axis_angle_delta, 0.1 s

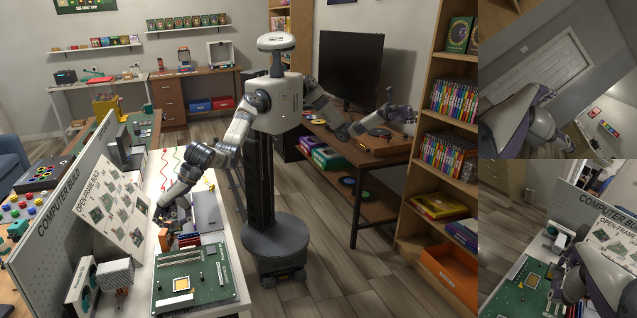R 385 -868 200, 21 -12 -97, -53 -85 -1, 17, tips 16 24 107, 17 68 108, 6 45 63, -10 43 56, -22 41 51. L 621 32 350, -2 -98 17, -98 -1 -19, 96, tips 15 12 123, 21 -106 124, 4 -106 125, -13 -107 122, -28 -104 102. Base. Camera 1047 -1182 740, -68 60 -43, 69 72 -8

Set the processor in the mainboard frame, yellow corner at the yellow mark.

right position: 2.1 -2.6 -0.2; rotation: -0.75 -0.64 0.16 0.7; gripper: 0.2; thumb: 0.0 0.6 -0.2; index: 0.1 -0.8 -0.3; middle: 0.0 0.0 0.0; ring: 0.0 0.0 0.0; little: 0.1 -0.1 0.0
left position: 0.0 0.0 0.0
base: 0.0 0.0 0.0
